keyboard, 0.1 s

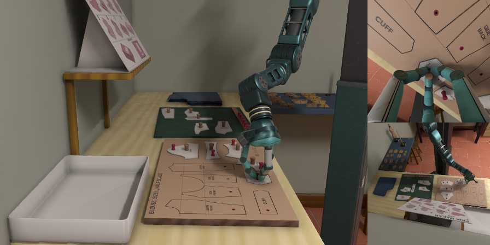R 212 418 976, 0 100 1, -26 -1 97, 8, tips 0 -11 152, 12 7 152, -11 6 152. Base. Camera 455, 0 27 96, 100 0 0

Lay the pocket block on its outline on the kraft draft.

> x8 thumb 0 -4 2 index 4 2 2 middle -4 2 3
